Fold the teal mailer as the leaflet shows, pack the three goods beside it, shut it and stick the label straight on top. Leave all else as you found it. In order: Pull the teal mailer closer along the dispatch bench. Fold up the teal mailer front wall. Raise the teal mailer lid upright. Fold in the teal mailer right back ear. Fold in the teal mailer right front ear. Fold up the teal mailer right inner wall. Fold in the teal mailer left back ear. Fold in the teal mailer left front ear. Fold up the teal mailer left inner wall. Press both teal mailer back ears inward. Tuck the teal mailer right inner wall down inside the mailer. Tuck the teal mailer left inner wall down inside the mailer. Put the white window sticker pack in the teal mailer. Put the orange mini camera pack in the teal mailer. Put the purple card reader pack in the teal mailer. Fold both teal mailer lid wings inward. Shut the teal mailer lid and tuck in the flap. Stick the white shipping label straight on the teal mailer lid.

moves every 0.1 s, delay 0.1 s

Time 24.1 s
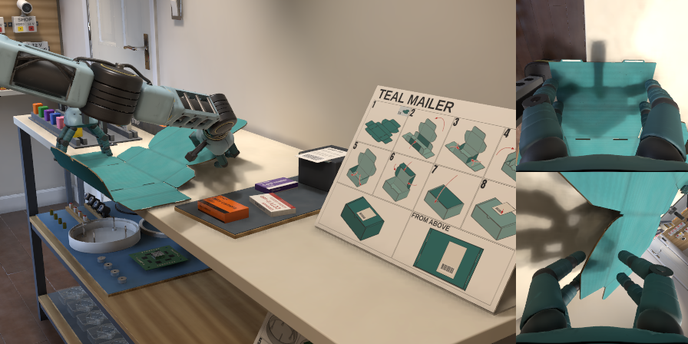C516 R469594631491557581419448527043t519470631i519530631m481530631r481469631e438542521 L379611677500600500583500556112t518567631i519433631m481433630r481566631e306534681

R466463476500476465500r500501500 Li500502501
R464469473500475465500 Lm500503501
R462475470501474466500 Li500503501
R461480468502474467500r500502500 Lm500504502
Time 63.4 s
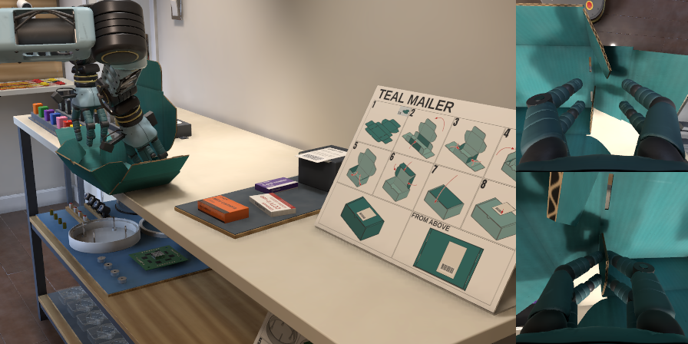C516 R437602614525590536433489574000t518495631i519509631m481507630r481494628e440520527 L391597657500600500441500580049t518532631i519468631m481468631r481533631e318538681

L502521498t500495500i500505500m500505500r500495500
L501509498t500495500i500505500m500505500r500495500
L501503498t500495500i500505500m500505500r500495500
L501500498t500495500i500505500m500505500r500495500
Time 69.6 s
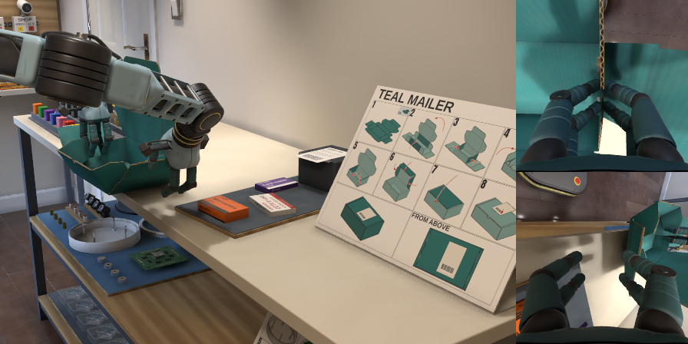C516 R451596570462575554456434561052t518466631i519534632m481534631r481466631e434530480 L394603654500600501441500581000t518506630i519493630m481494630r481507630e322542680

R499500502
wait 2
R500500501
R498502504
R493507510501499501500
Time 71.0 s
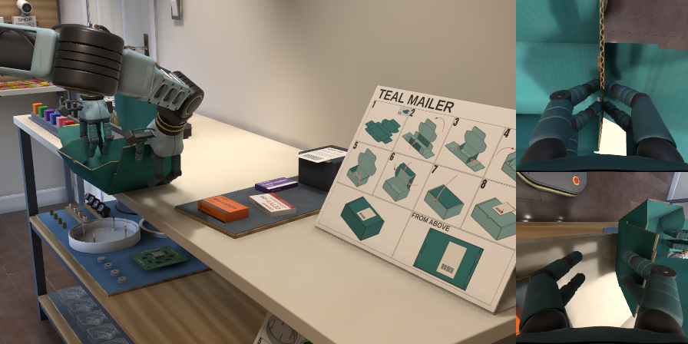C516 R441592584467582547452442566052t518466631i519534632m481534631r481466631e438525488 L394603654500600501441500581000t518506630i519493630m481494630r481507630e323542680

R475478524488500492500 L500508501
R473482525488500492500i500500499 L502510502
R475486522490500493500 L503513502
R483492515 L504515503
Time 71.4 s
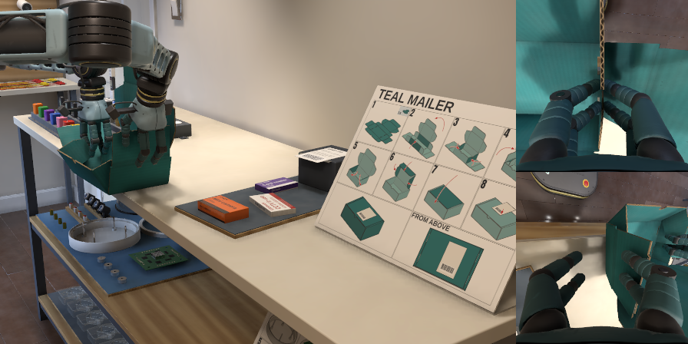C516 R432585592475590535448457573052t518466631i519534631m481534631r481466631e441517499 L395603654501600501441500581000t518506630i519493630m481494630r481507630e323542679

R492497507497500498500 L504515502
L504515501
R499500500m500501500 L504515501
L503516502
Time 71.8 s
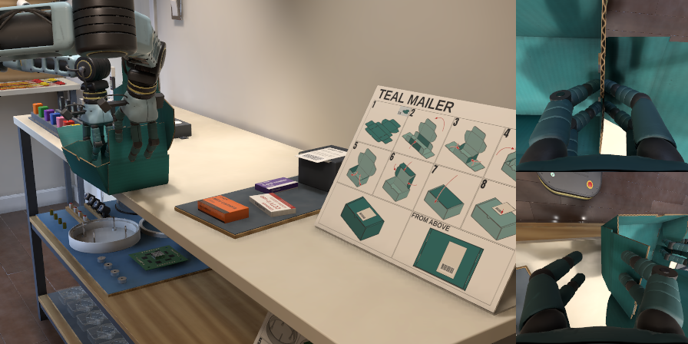C516 R430584593477592533447460575052t518466631i519534631m481533631r481466631e441515501 L397606655501600501441500581000t518506630i519493630m481494629r481508630e324543679

L503516502
L502516501
L502517500
L502517500
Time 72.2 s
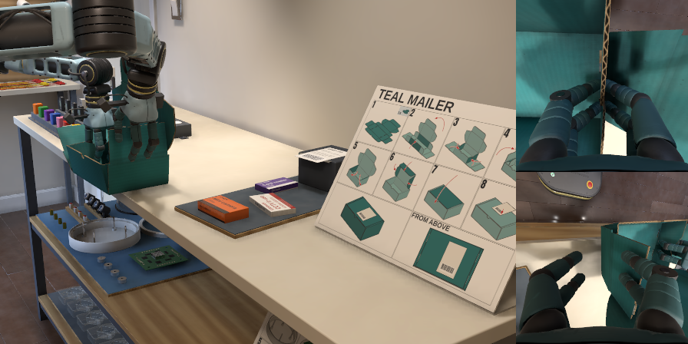C516 R430584593477591533447460574052t518466631i519534631m481534631r481466631e441515501 L398608655501600501441500580000t518506631i519493630m481495629r481508630e325544679

L502516499
L501513499
hold
L500511500499501501500
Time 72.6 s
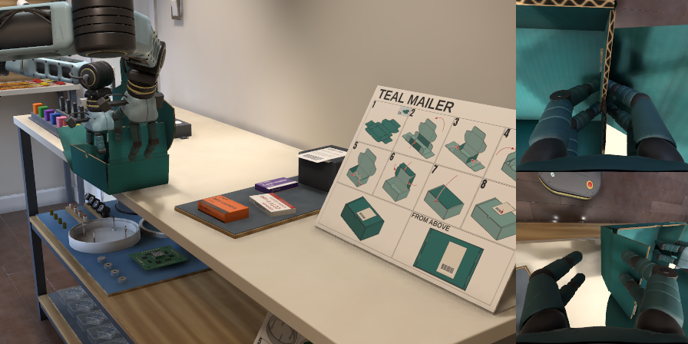C516 R430584593477591533447460574052t518466631i519534631m481533631r481466631e441515501 L398610655501600501440500580000t518506631i519493630m481496628r481509630e326545678

hold
Rm500502500
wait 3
R501501501
hold
hold
R501500501
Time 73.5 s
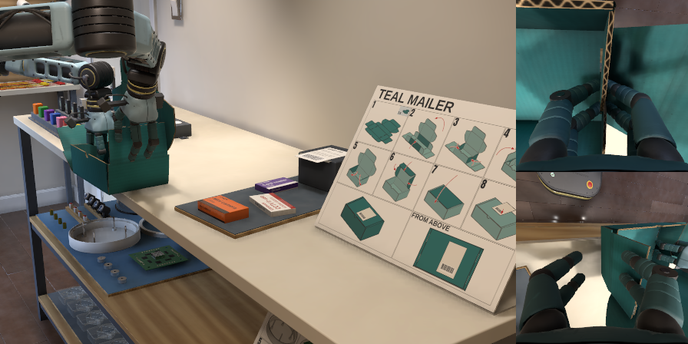C516 R430584593477591533447460574052t518466631i519534631m481534631r481466631e441516501 L398610655501600501441500581000t518506631i519493630m481496628r481509630e326545678

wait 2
R494503510502500501500t500498499i500503500m500504500r500497500
R488506519503500503500t500498499m500505500
R485508523504500503500t500498500
R486508522505500504500
R488509519505500503500
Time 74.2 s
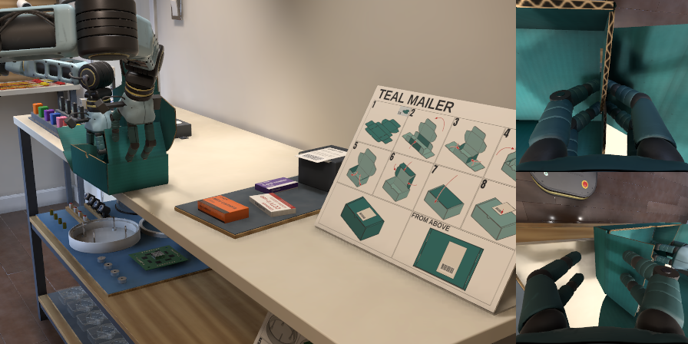C516 R427586599474590536448456573056t518464631i519536631m481535631r481464631e441518506 L398610655501600501441500581000t518506631i519493630m481496628r481509630e326545678

R489511518505500504500i500501501m500505501
R489514517505500503500
R490516515504500503500
R491518513503500502500
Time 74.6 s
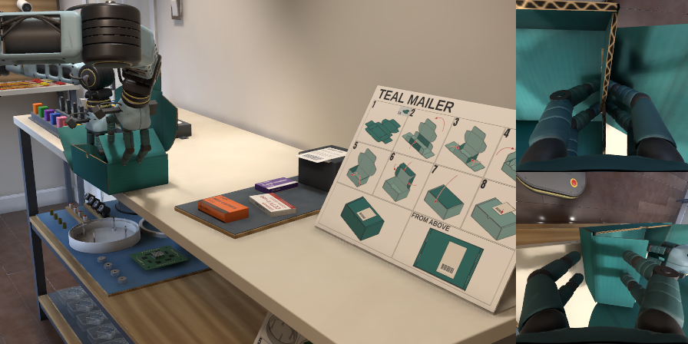C516 R423589604471586542450449570056t518463631i519536631m481537631r481464631e442522509 L399610655501600501441500581000t518506631i519493630m481496628r481509630e326545678

R492519511501500501500t500501500i500499500m500501500r500502500
R494518508496500497500i500501500m500498500r500501500
R496517506492500494500t500503500i500499500m500496499r500503500
R498516504489500491500m500496500r500502500
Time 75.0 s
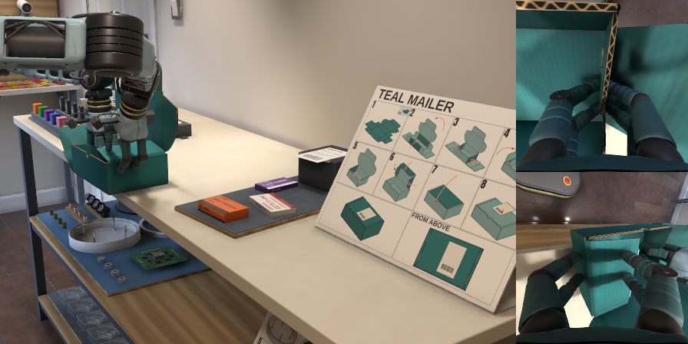C516 R421595607470586541450449570055t518464631i519535631m481538631r481464631e442523514 L399610655501600501441500581000t518506631i519493630m481496628r481509630e326545678

R499516503488500491500t500503500i500494500m500495500r500505500
R500515501488500492500t500505499i500491499m500492499r500509499
R500514501490501493500
R501512499493501493500
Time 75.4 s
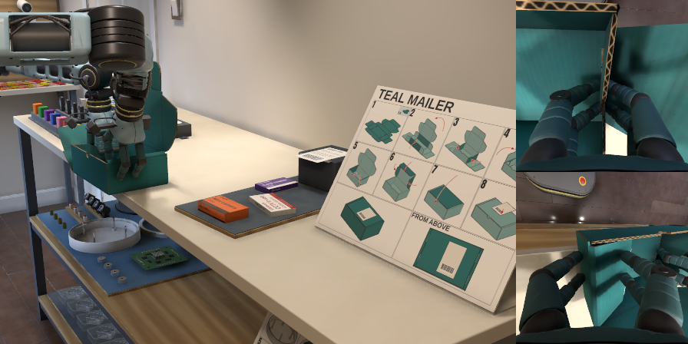C516 R420600608478593529446463576046t518468631i519530630m481532631r481469631e441521522 L398610655501600501441500581000t518506631i519493630m481496628r481509630e326545678

R501510499496501493500
R501509498497501492500
R501508498498501491500
R501507498497501490500
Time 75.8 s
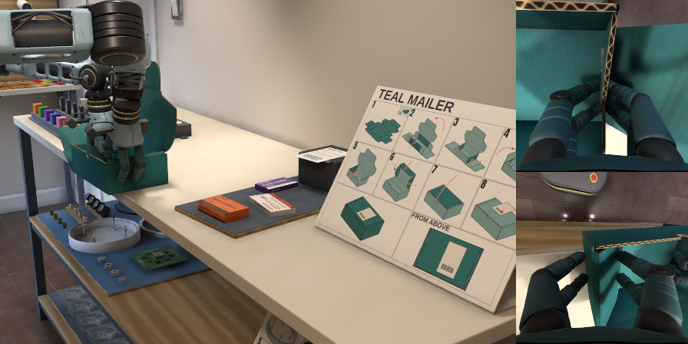C516 R421603607487596525444472578041t518470630i519528630m481529630r481473630e440519525 L398610655501600501441500581000t518506631i519493630m481496628r481509630e326545678

R501506498496501490500t500506500i500492500m500494500r500506500
R501504498496501490500e495488515
R501504498496500490500t500506499i500492499m500494499r500506499e496491512
R500504498496500491500t500506499i500491498m500493498r500508498e499510506
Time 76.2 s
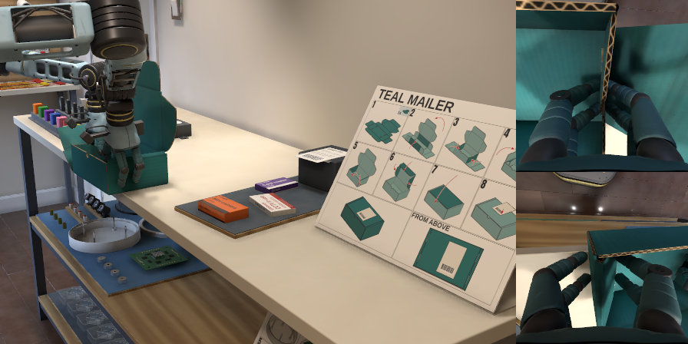C516 R421605606498598521442481580032t518475630i519524630m481525630r481477630e439516530 L398610655501600501441500581000t518506631i519493630m481496628r481508630e326545678

R501504497496500491500t500507499i500489498m500492498r500509498e502530496 Le501501499
R501503497497501492500t500506499i500489498m500492498r500509498e503544489
R503502497498501492500t500506499i500489497m500492498r500511497e501546488
R503501498499501494500t500506499i500489497m500492498r500511497
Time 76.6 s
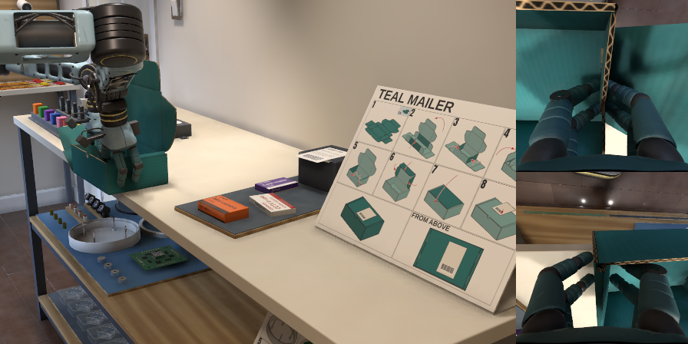C516 R422606605508598517441490580018t518482629i519516629m481517628r481483629e439528527 L398610655501600501441500581000t518506631i519493630m481495628r481508630e326545678

Rt500507498i500488496m500492498r500512496
Rt500506499i500486496m500491498r500512496
R501500499t500506499i500486495m500490497r500512496
Rt500506498i500485494m500489496r500513495
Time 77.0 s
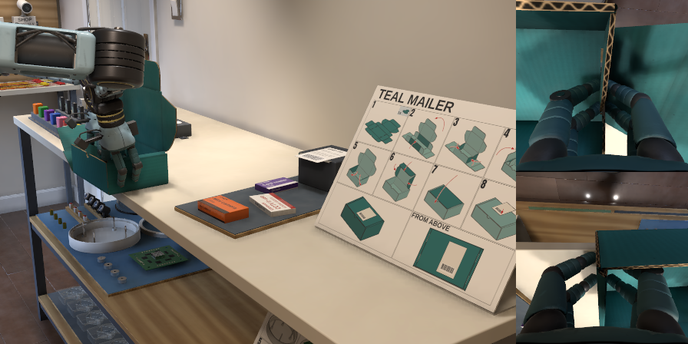C516 R422606605512598516441493581011t518486628i519514629m481513628r481487629e439531526 L398610655501600501441500581000t518506631i519493630m481495628r481508630e326545678

Ri500484493m500489495r500514494
Rt500507497i500483492m500487494r500515493
Ri500482492m500486494r500515493
Rt500508497i500481491m500485493r500516492
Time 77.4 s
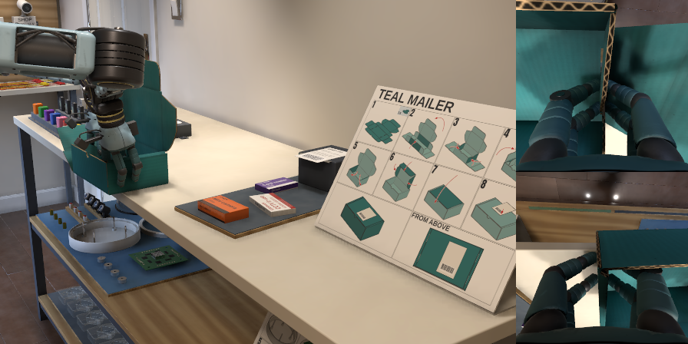C516 R422606605512598516442493581009t518488628i519513629m481513628r481488629e439531526 L398610655501600501441500581000t518506631i519493630m481495628r481508630e326545678

Ri500480490m500484492r500517491
Rt500509496i500480490m500484492r500518491
Rt500510496i500479489m500483491r500519490
Rt500510495i500478488m500482490r500520489
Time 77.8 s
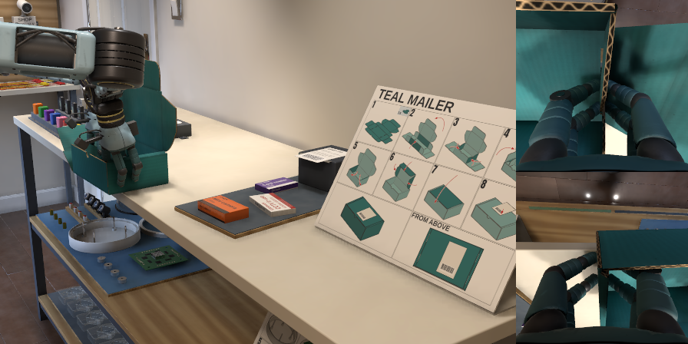C516 R422606605512598516442494581008t518488628i519512629m481512628r481488628e439531526 L398610655501600501441500581000t518506631i519493630m481495628r481508630e326545678

Rt500511495i500477487m500481489r500521488
Ri500476487m500480489r500522488
Rt500512495i500475486m500479489r500523488
Rm500479488r500523487 Lt501487493i500520489m500518491r500479490
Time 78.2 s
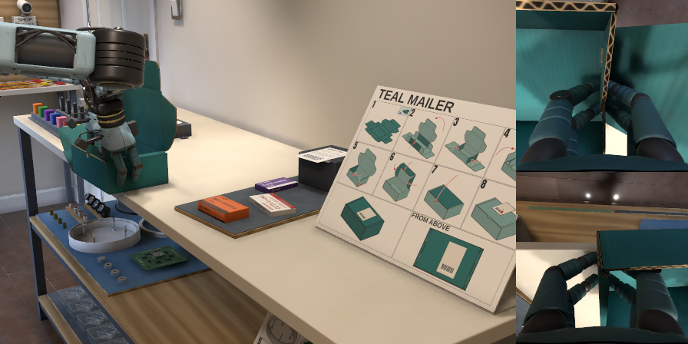C516 R422606605512598516442494581007t518489628i519512628m481511628r481489628e439531526 L398610655501600501441500581000t518506631i519493630m481495628r481508630e326545678

Rt500510496i500478488m500481490r500520489 Lt501486493
Rt501508497i500480490m500484492r500518491 L499508500t500491496i500514494m500512495r500486494
Rt501507497i500482491m500485493r500516492 L499503501t500498499i500503499m500503499r500497499
Rm500486493 L499499501t500502500i500498500m500498500r500502500
R500500500500500500500t500506498i500483492m500487494r500515493 L499499501t500504500i500497500m500497500r500504500
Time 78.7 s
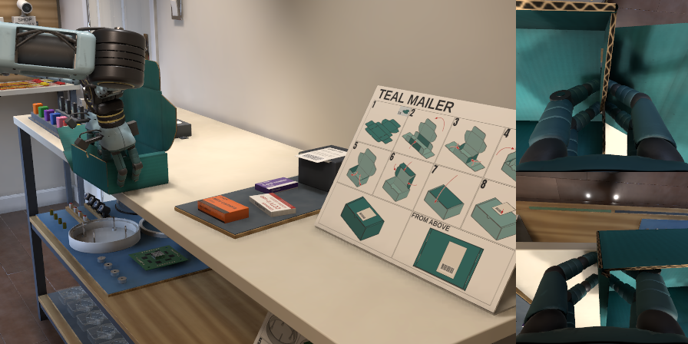C516 R422607605512598516442494581007t519489628i519512629m481511628r481489628e439531526 L398610655501600501441500581000t518507631i519492631m481494629r481509630e326545678

Ri500484492r500514493 L499493501t500508500i500494499m500494500r500507500
R499499499r500514494 L499474500t500514500i500488499m500486501r500514501
Rt500506498m500488494r500513494 L499454499t500515500i500491500r500516501
L501442496499500499500t500508500m500492501r500507501
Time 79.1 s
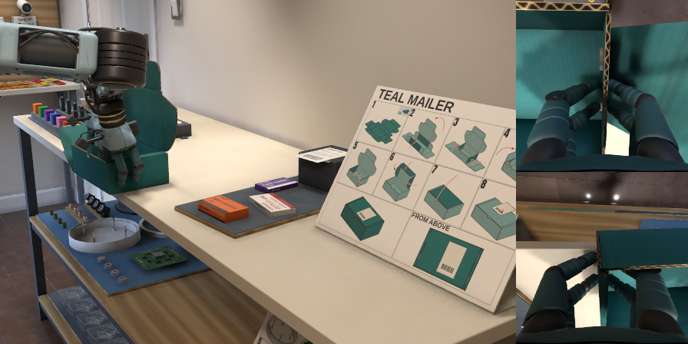C516 R423607605512598516442494581007t519488628i519512629m481512628r481489628e439531526 L399605656500600500441500581017t518517631i519484630m481485630r481518630e325542679

Ri500485493 L505443492498500498500t500497501i500503501m500502501r500497501
Rt500506498 L513452485495500495500t500497501i500504501m500502501r500497501
L521464476492501492500t500496500m500503500r500496500
L530476466489501488500t500494500i500505500m500504501r500495500
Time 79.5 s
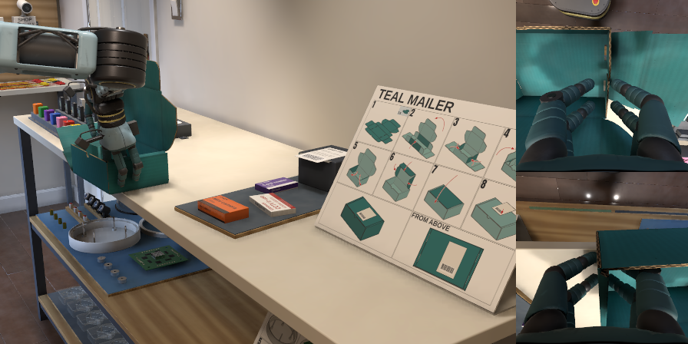C516 R423606605512598516442494581008t518488628i519512629m481512628r481489628e439531526 L401587653504600497441505581019t518519631i519484631m481483631r481520631e327538680

L537485459487502485500i500506500m500504500r500495500
L540492455485502483500t500495500i500506500m500504500r500495500
L541497454484502482500t500495500i500505500m500505500r500495500e516512492
Re499505500 L541501454484501482500t500495500i500506500m500505500r500495500
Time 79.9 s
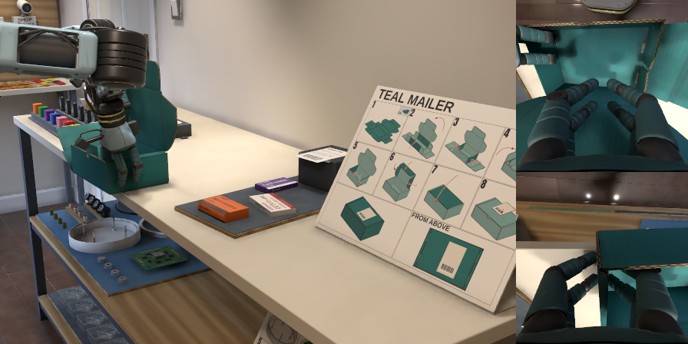C516 R423606605512598516442494581008t518488628i519512629m481512628r481489628e439531526 L414582639520596482446527580007t518513631i519489631m481487631r481515631e333542678

L540504454484501482500t500495500i500506500m500505500r500495500
L539508454484501482500t500495500m500505500r500495500
L537511456485501483500t500495500m500505500r500495500
L532516460488501485500m500504500r500495500
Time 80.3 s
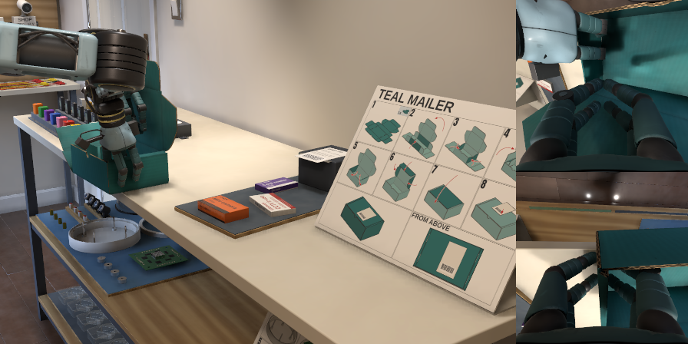C516 R423606605512598516442494581007t518488628i519512629m481512628r481489628e439532526 L428583623538585464454551573000t518508632i519494632m481492631r481509631e339548674

R499500499 L525519468491501489500t500497499i500504499m500501500r500499500
R499501499 L515519479t500495498i500508497m500506498r500495498
R499502499 L507517490i500507497m500505498
R499503499 L501515497m500505498r500495498
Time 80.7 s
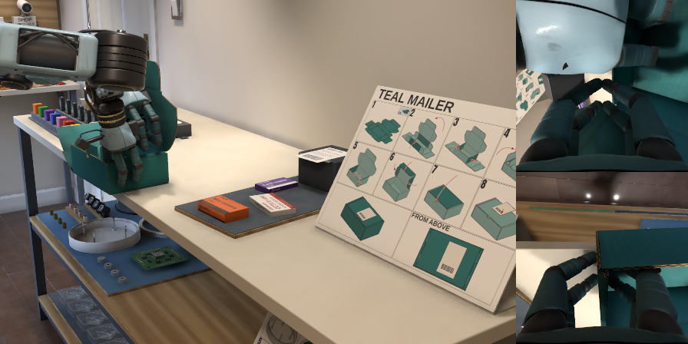C516 R423607605512598516442494581007t518488628i519511629m481512628r481489628e439532526 L437589613547576456462563568000t518506632i519494632m481494631r481507631e342554670

R499505499 L499512500500500499500
R499506499 L497513502i500507496m500505497
R499507499 L497515502t501493497i500516492m500513494r500487494
R499507500 L498517502t501490494i500526485m500520488r500479488
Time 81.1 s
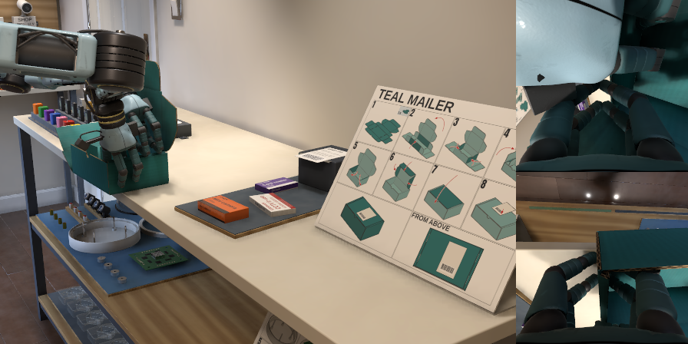C516 R423607605512598516442494581004t518489628i519509628m481510627r481490628e439532526 L437592613548576455463564567000t518501630i519490633m481495631r481507631e341555669

R499507500i500489495m500490496r500511496 L498518501t501491494i500528484m500522487r500479488
R499507500 Lt501492495i500529484
Lr500482490
L499513499
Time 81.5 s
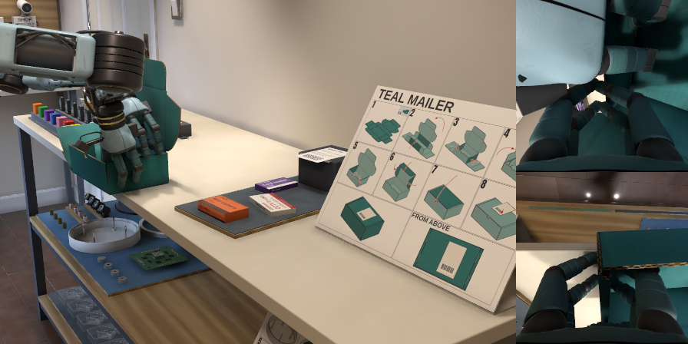C516 R423608605512598516442494581004t518489628i519509628m481510627r481490627e439533526 L436593614548575455463564567000t518497627i519489633m481493632r481502629e340555669

Lt501494497
hold
L499509500
L498497502
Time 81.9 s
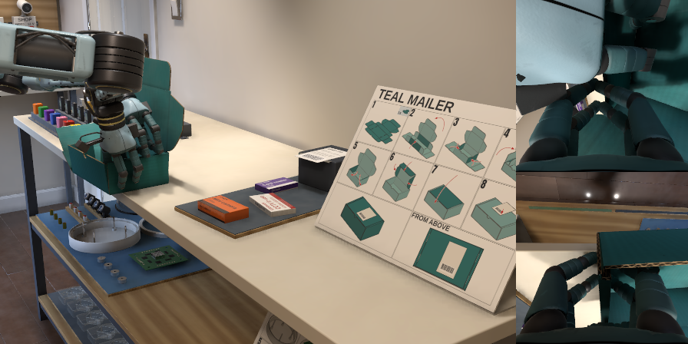C516 R423608605512598516442494581004t518489628i519509628m481510627r481490627e439533526 L436593614548575455463564567000t518497626i519489633m481492632r481502628e340555669

Rt500503499i500492497m500493497r500507498 L493485507t501495498i500528485m500523487r500485491
R498503501t500501499i500498499m500498499r500502499 L481473518501500502500t501507501i500514492m500509494r500498497
R498502501t500498500i500502500m500502500r500498500 L468467528501500502500t500522503i500489498m500486499r500519502
R497500502t500496500i500504500m500504500r500497500 L459473536501500503500t500526502i500475499m500474500r500530502
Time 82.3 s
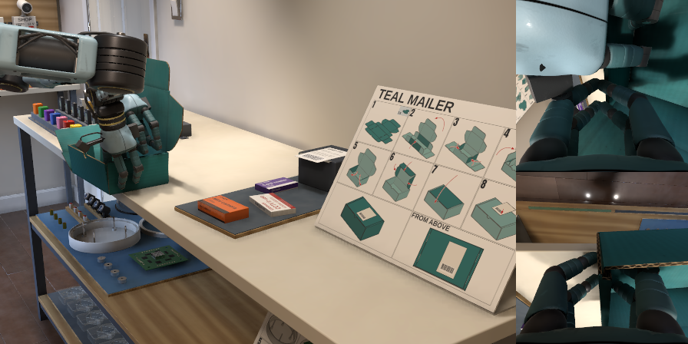C516 R423608605512598516442494581006t518488628i519510628m481511627r481489628e439533526 L433588618547577456461563568000t518504629i519492632m481493631r481505629e335552673

R498499502499500500500t500493501i500509501m500508501r500493501 L455482540501500504500t500527502i500474500m500474501
R499499504496500501500t500480502i500523502m500519502r500479502 L454490544500500505500
R501500505493500502500t500482503i500520503m500518503r500479503 L453495546500500505500
R502502506491500502500i500515502m500515503r500485502 L453497547501500505500
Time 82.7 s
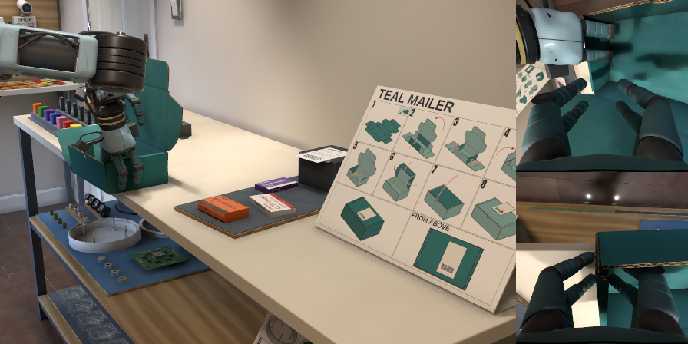C516 R422608606511598514442495581032t518475630i519523630m481522629r481477629e438533529 L418582632544579457458561568048t518532631i519468631m481468631r481532631e319544679

R503502506490500502500 L453498547501500504500
R503503506490500503500 L453498547501501504500
R503502506491499503500m500502500 L453499547501501505500
R503503505491499503500t500499500i500501500 L453499547501500505500
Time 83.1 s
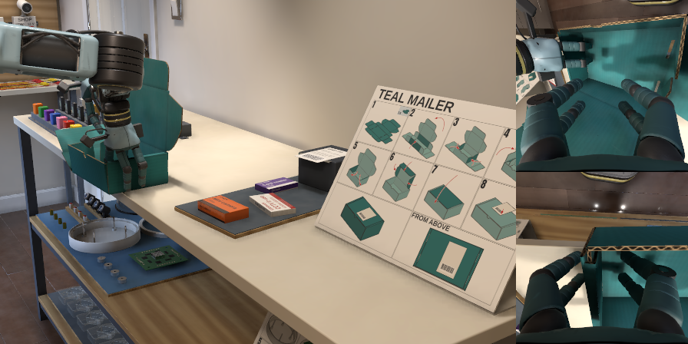C516 R423609608508600502442503581050t518467631i519533631m481533631r481467631e436533536 L402581648540581457456558568051t518534631i519466631m481467631r481533631e302534680

R502504505492499502500 L454499547501500505500
R501509502494500501500 L454499548501500505500
R500512501 L455501548501500505500
R501512499 L455503549501500505500
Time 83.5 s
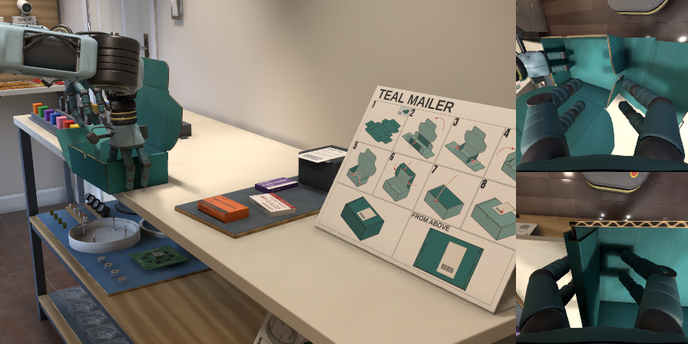C516 R424610610505600493441508580050t518466631i519532630m481533631r481467631e433534541 L387581665536583458453555569051t518534631i519466631m481467631r481533631e291523678

Ri500503501m500502501 L458505549501500504500
R502511497i500505501 L462508547500500503500
Ri500506502m500504502 L467512542497500501500
Rm500505502 L475519532493500498500
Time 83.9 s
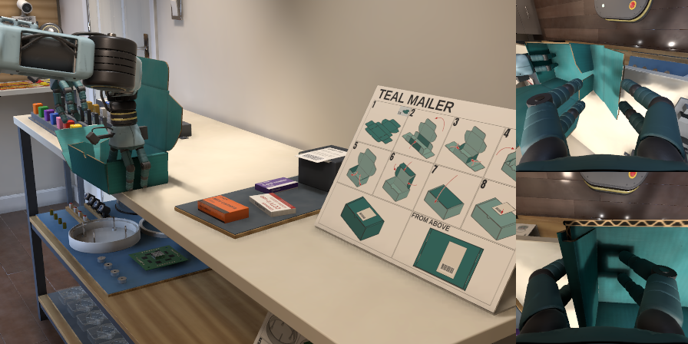C516 R424610610504600495441507580048t518466631i519531630m481531630r481467631e433535540 L372583681533585458451553569051t518534631i519466631m481467631r481533631e286518675

Ri500507502 L482527522489500494500
Ri500508502m500506502 L490534513486500491500
Ri500508503 L495534507486500490500
Ri500509503m500506503 L498523504491500493500
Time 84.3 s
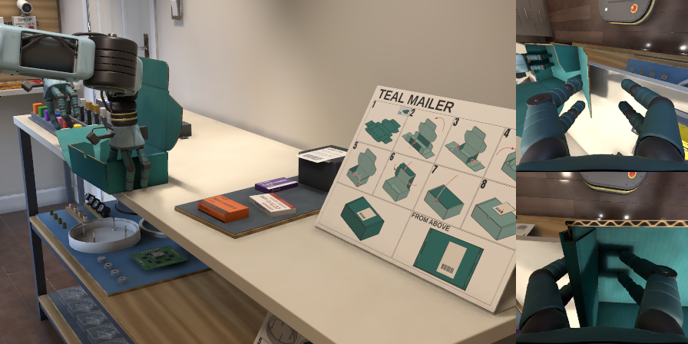C516 R424610610504600495441506580049t518466631i519531630m481532630r481467631e434535540 L366592688539575447455566561051t518534631i519466631m481467631r481533631e288523677

L500511501
Ri500510502m500507502
hold
Ri500511502m500508502
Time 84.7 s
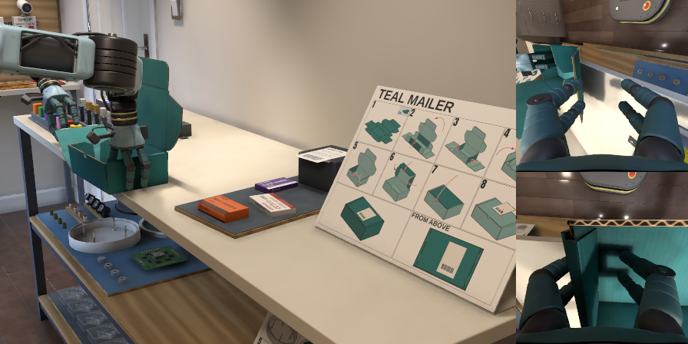C516 R424610610504600495441506580049t518466631i519532631m481532631r481467631e434535540 L366596689542570443459571557051t518534631i519466631m481467631r481533631e289524677

L502502499500500500500
Ri500511502m500508502 L507509493
Ri500512502 L511516487
L514521482
